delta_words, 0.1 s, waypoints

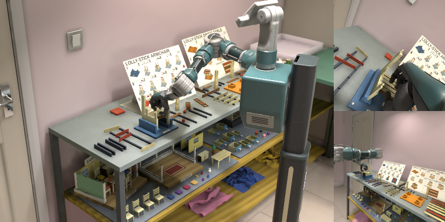R -35 941 1941, -13 98 12, -69 -18 70, 11, tips 18 28 107, 18 65 108, 7 43 71, -10 42 61, -22 40 56. Base. Camera 1037, 0 43 90, 100 -1 0

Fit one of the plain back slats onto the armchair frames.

R right 8 up 31 near 8 tipaway 0 close 1t500501500i500501500m500500503r500498504l500500502 B501501500
